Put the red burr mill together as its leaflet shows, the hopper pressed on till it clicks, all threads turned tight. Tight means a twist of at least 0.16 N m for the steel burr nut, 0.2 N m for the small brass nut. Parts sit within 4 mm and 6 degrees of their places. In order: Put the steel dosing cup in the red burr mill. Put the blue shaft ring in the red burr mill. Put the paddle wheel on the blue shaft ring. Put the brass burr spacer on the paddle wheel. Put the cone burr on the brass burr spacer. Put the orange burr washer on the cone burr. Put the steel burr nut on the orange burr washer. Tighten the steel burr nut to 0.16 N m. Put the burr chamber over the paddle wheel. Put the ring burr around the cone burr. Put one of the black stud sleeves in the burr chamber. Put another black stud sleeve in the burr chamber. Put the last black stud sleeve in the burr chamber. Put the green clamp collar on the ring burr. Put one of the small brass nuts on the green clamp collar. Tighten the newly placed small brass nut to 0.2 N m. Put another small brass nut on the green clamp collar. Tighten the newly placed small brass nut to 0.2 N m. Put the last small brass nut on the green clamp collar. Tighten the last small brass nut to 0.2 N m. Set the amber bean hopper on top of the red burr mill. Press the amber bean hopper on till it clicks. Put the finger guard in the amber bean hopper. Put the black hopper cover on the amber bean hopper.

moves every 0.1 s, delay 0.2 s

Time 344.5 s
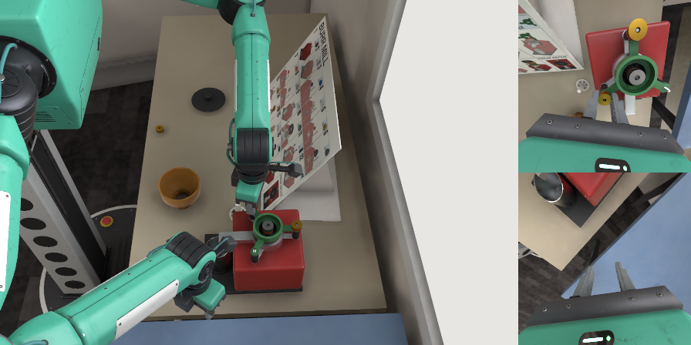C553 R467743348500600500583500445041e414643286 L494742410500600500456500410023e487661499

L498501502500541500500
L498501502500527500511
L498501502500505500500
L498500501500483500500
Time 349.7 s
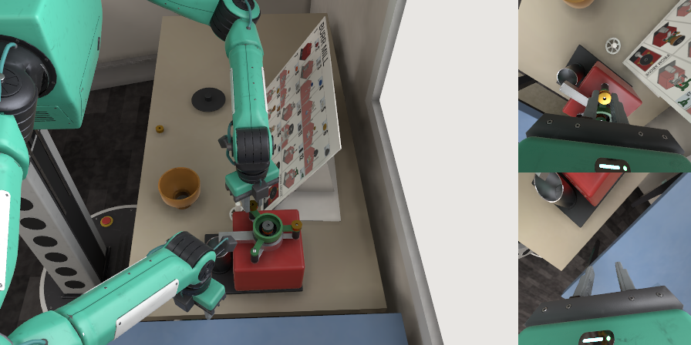C553 R467742348500600500583500445041e414643286 L494741410500600501595500532022e483674501

L498501500499555500500
L498501500499555500500
L498501500499554500500
L498501500499554501500
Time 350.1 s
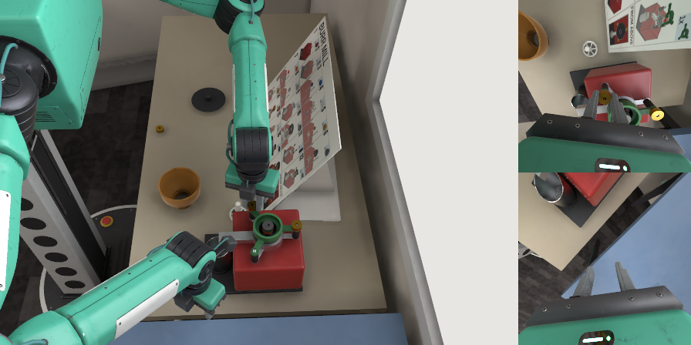C553 R467742348500600500583500445041e414643286 L494741410501600501588500452022e485668500

L498501500499555501500
L498501500499554500500
L498501501499554500500
L498501501499555500500
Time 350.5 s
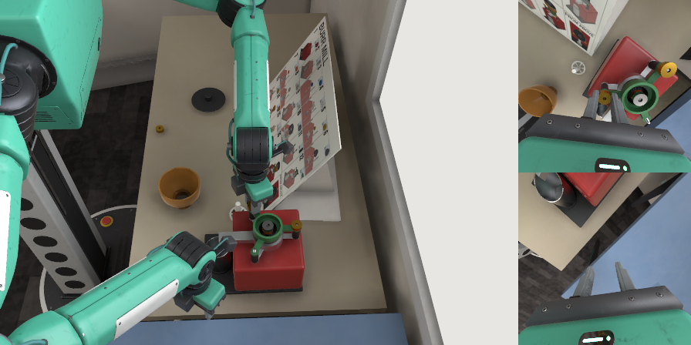C553 R467742348500600500583500445041e414643286 L494741410500600500525500403022e487663499

L497501501499555500500
L497501501499552500500
L498501501500543500500
L498501501500532500500
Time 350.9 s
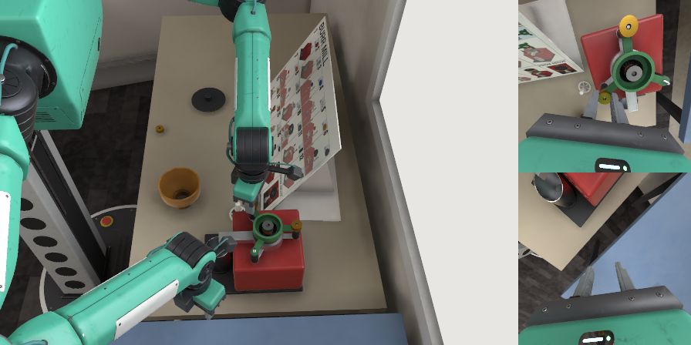C553 R467743348500600500583500445041e414643286 L494741410500600500446500416022e488659498

L498501501500517500500
hold
hold
L498501501500488500511e499505500
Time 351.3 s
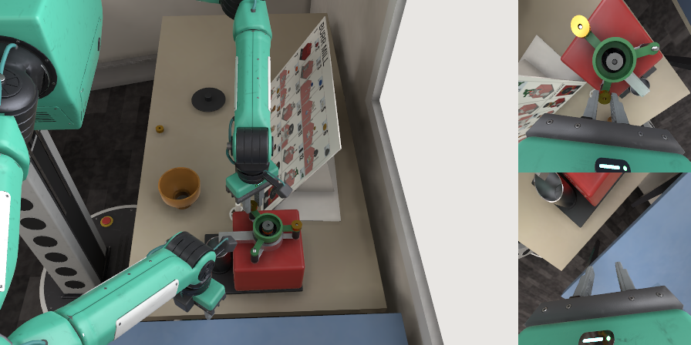C553 R467742348500600500583500445041e414643286 L494741410500600500418501443022e488658498

L498500501500475500500
L499500501500461500500
L499500501500450500500
L499501502500445500500
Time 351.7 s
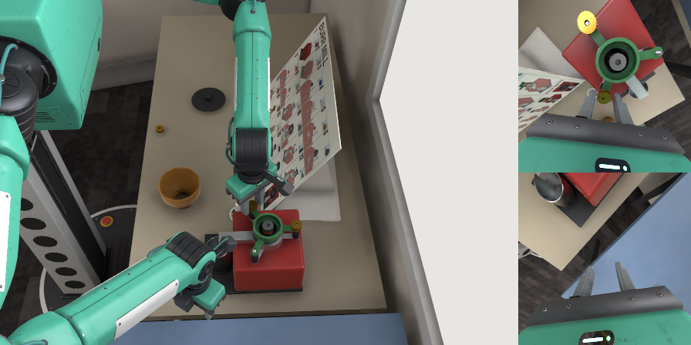C553 R467742348500600500583500445041e414643286 L494741409500600500434500425033e487660499

L499501501500446500500
L499500501500445500500
L499500501500445500500
L499500501500446500500e496513501
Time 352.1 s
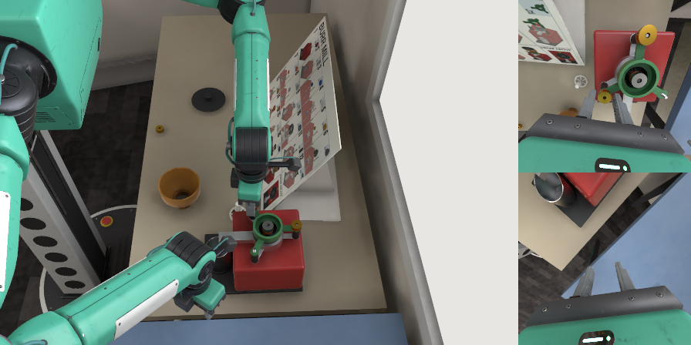C553 R467742348500600500583500445041e414643286 L494741410500600500510500401033e486664500

L500501501500445500500
L499501501500446500500
L499500501500447500500
L499500501500446500500
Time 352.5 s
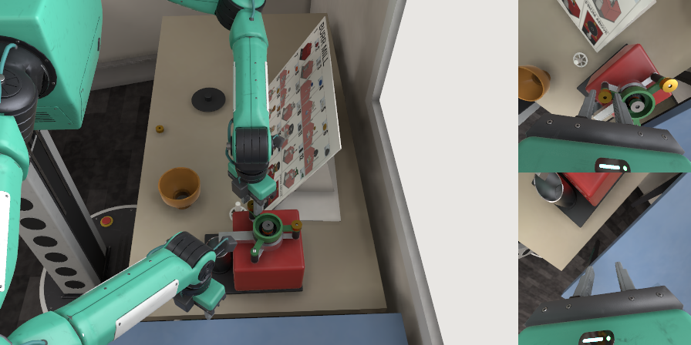C553 R467742348500600500583500445041e414643286 L494741410500600500580500440033e485669501

L499500501500445500500
L499501501500445500500
L499501500500446500500
L499501501501446500500
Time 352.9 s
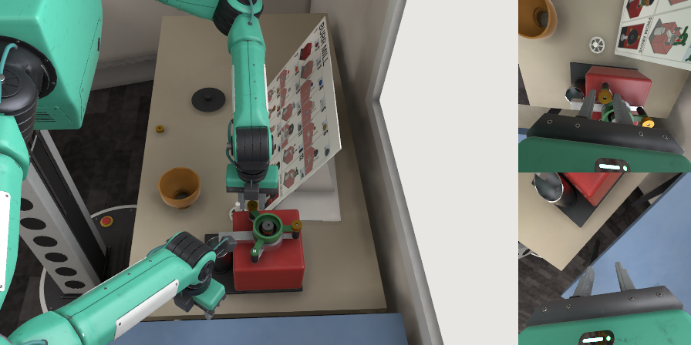C553 R467742348500600500583500445041e414643286 L494741410500600500598500518033e483674502

L499500501501445500500e492516498
L499500501500445500500
L499500501500446500500
L499501501500446500500
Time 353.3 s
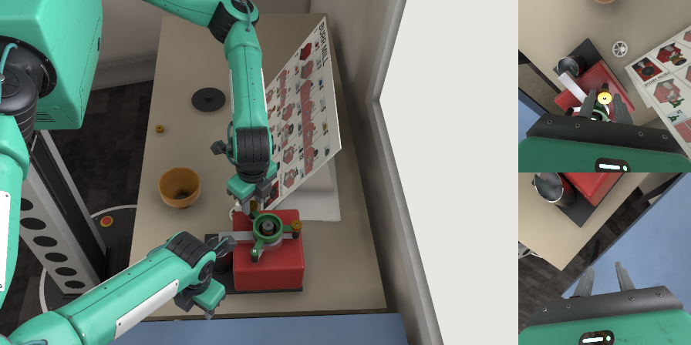C553 R467742348500600500583500445041e414643286 L494741410500600500554500584033e479681502

L499501500500445500500
L499500501501445500500
L499500501501446500500
L499501501500446500500
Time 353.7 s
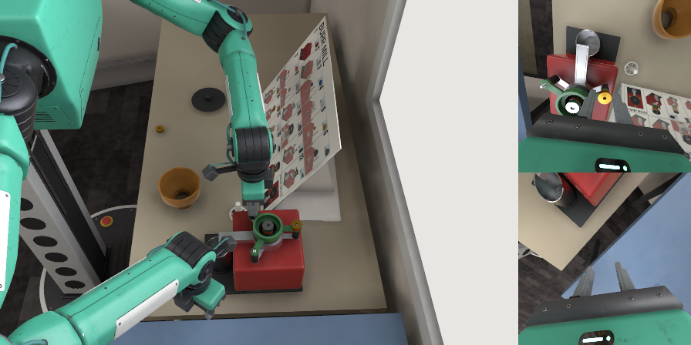C553 R467742348500600500583500445041e414643286 L494741410500600500475500597033e475688501

L499501501500448500500e486519494
L499500501500457500500
L499500501500470500474
L500501501500495500500
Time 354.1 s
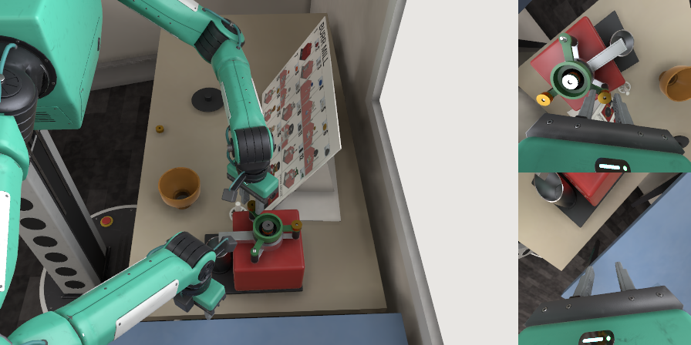C553 R467742348500600500583500445041e414643286 L494741410500600500414500550033e469696500

L499501501500519500500
L499501501500538499500
L499501501500549499500
L499501501500554500500
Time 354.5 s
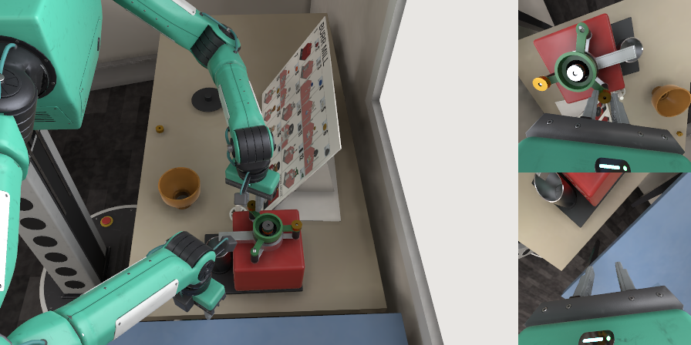C553 R467742348500600500583500445041e414643286 L494740410500600500415500553024e471694500

L499501501500555500500
L499501501500554499500
L499501501499554499500
L499501501499554500500
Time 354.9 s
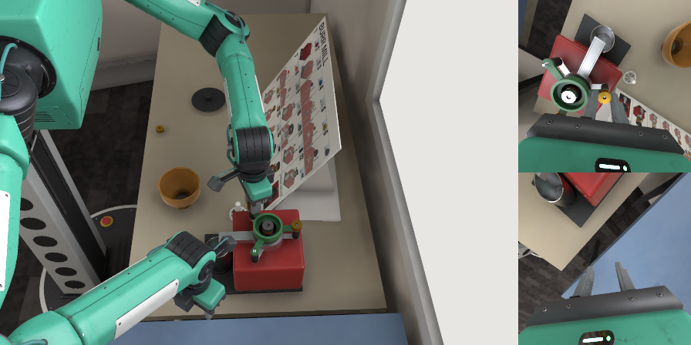C553 R467742348500600500583500445041e414643286 L494740410500600500480500598024e477686501

L499501500500555500500
L499501500499555500500
L499502500499554500500
L498501501499555499500
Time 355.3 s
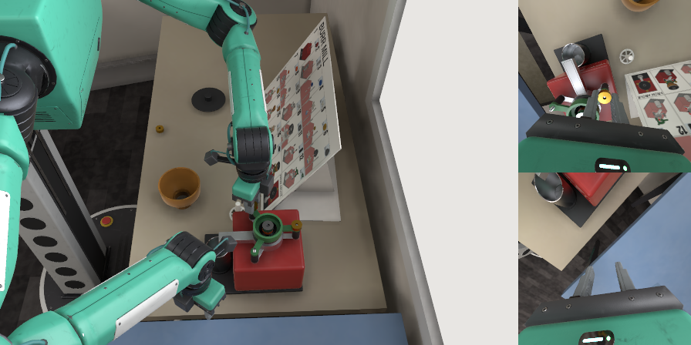C553 R467742348500600500583500445041e414643286 L494740410500600501558500581024e481678501

L498501501499554499500
L498501500500554500500e504489497
L498502500500555500500
L498502500499555500500
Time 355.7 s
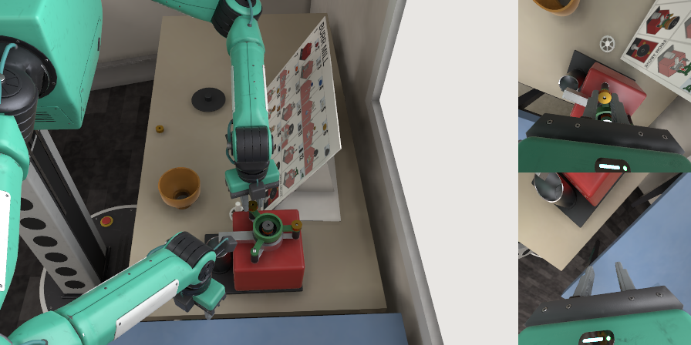C553 R467743348500600500583500445041e414643286 L494740410500600500599500512024e484672501

L498502500499555500500
L498502501500554500500
L498502501500554500500
L498502501500554500500
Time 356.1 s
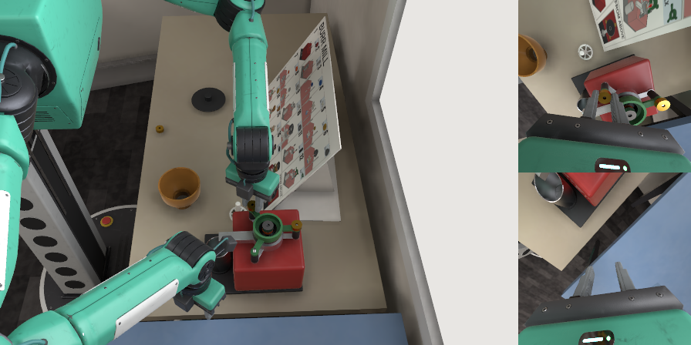C553 R467742348500600500583500445041e414643286 L494741410500600500576500435024e485667500

L498502501499555500500
L498502501499556500500
L498502501500555500500
L498502501500555500500
